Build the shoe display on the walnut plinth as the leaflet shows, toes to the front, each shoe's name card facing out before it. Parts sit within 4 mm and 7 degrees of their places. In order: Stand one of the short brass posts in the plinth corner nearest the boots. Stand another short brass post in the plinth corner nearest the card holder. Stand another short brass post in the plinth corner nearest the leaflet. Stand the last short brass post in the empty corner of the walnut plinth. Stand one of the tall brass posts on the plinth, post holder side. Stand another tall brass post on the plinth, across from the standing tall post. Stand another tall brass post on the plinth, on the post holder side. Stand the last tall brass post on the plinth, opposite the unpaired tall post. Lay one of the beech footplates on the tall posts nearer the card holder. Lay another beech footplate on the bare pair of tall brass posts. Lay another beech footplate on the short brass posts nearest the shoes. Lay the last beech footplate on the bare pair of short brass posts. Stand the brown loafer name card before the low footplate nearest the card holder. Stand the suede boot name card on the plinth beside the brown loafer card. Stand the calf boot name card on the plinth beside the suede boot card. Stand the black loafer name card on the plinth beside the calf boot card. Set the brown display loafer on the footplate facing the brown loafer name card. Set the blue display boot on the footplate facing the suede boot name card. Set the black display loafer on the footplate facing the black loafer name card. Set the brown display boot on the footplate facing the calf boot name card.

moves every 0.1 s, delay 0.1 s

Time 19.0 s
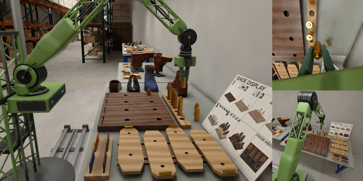C517 R566573531500600500592500539024e472442533

hold
hold
B500505495
B500514486
B500524476
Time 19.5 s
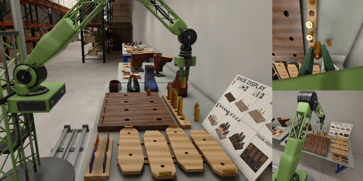C517 R566573530500600500593500537024e472442533

B499533467
B498542459
B497550451
B495557445
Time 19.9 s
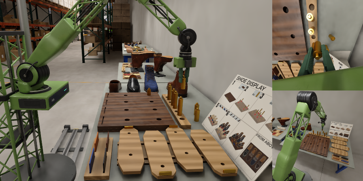C517 R563573521500600500596500527024e469442534

B492562440
B488565436
B484566434
B482566434
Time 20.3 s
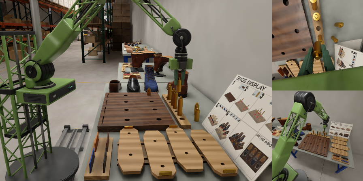C517 R551573507500600500600500509024e461442537

B479564436
B476559439
B476553443
R500500500 B477547448
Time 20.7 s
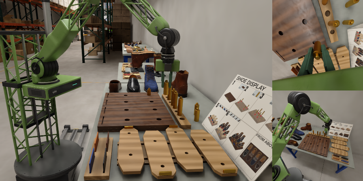C517 R532573495500600500600500490024e448442541

B478539455
B481531464
B485523473
B489515482
